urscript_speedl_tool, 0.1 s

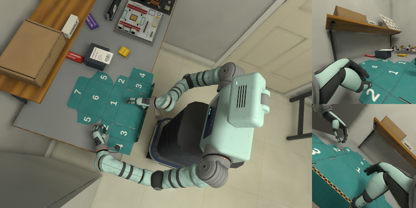R 87 1096 325, -33 94 1, -91 -32 26, 81, tips 13 -11 103, 18 89 104, 3 90 105. L -82 1089 192, 24 68 70, 76 31 -56, 8, tips 13 -29 105, 18 -50 105, 4 -50 105. Base. Camera 1961, 18 94 29, 98 -19 0

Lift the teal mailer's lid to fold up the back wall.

speedl(in_tool([0.000, 0.000, 0.000, 0.00, 0.00, 0.00]), a=5) # right
rq_move(0) # right
set_thumb([0.000, 0.000, 0.000]) # right
set_index([0.000, 0.000, 0.000]) # right
set_middle([0.000, 0.000, 0.000]) # right
speedl(in_tool([-0.079, -0.068, -0.028, 0.28, 0.24, -0.58]), a=5) # left
rq_move(229) # left
set_thumb([0.000, 0.000, 0.000]) # left
set_index([0.000, 0.000, 0.000]) # left
set_middle([0.000, 0.000, 0.000]) # left
set_base([0.000, 0.000, 0.00])
